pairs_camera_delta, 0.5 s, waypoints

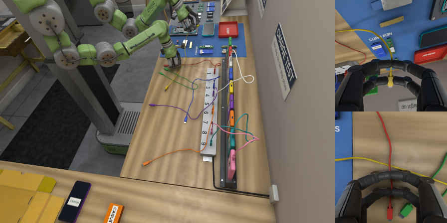R 58 -278 1168, 38 59 72, -11 80 -60, 0, tips 19 -5 131, 18 5 132, -18 7 130, -18 -7 130. L 164 -494 1145, 66 57 50, 42 -82 39, 0, tips 18 6 130, 18 -5 131, -18 -13 129, -18 11 130. Base. Camera 756, -14 -61 -78

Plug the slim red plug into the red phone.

R: position x=+0 y=-17 z=+1 rotation rx=+1.4 ry=+5.8 rz=+8.0 thumb thumb_x=+0 thumb_y=+7 thumb_z=-5 index index_x=+0 index_y=-12 index_z=-8 middle middle_x=+0 middle_y=-10 middle_z=-5 ring ring_x=+0 ring_y=+10 ring_z=-5 | L: position x=+0 y=+0 z=+0 thumb thumb_x=+0 thumb_y=-22 thumb_z=-20 index index_x=+0 index_y=+32 index_z=-32 middle middle_x=+0 middle_y=+30 middle_z=-25 ring ring_x=+0 ring_y=-31 ring_z=-27 | base forward=+0 left=+0 turn_left=+0.0
